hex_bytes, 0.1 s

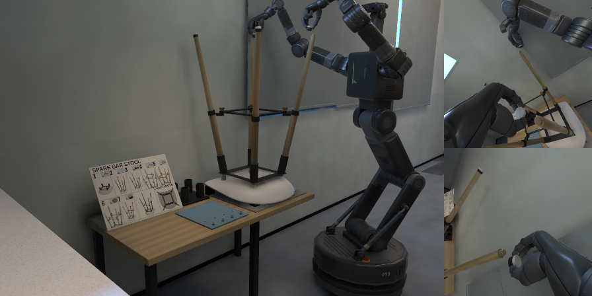R 203 -198 2454, -17 98 10, -98 -18 2, 18, tips 15 29 124, 24 61 125, 6 63 125, -10 43 55, -22 42 51. L 464 -208 2100, -19 98 1, 78 16 -60, 18, tips 16 -29 124, 24 -62 125, 7 -63 125, -10 -43 56, -22 -42 51. Base. Camera 1266, 0 21 98, 100 0 0

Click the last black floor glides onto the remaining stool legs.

800800800800800800F76800800800800800800800800800800800800800800800800800800800800800F5C800800800800800800800800800800800800800800800800800800
